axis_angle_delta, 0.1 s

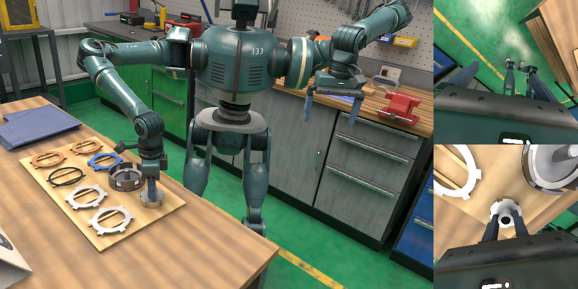R 475 -216 53, 0 1 -100, -98 -22 0, 30. L 401 255 295, 0 0 -100, 0 -100 0, 110. Base. Camera 1229 -19 644, -87 -2 -49, -7 100 7

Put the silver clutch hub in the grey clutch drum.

right position: 0.0 0.0 0.5; rotation: -0.24 -0.91 0.35 0.1; gripper: 2.1
left position: 0.0 0.0 0.0
base: 0.0 0.0 0.0
